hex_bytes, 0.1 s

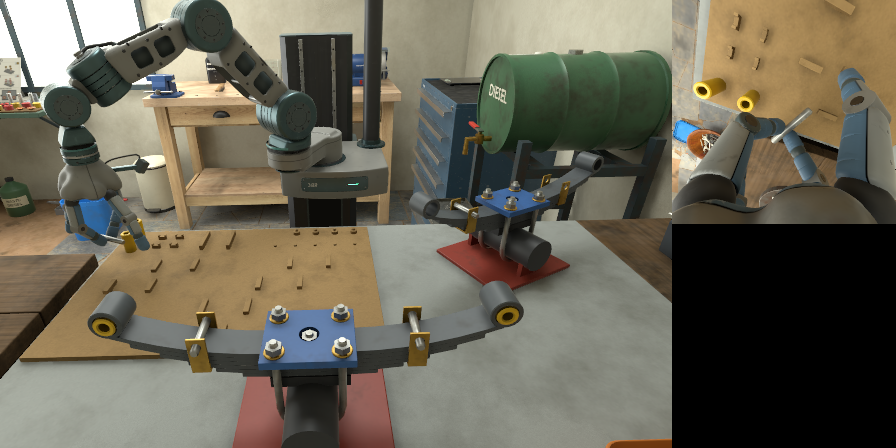R -476 402 733, -1 100 0, -37 -1 -93, 3, tips 0 -11 156, 98 0 155, 0 11 157, -99 0 155. Base. Camera 487, -1 46 89, 100 2 0

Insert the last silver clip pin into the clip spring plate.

80B78C7FE7F781793CFFF800800800800800800800800800800800800800800800
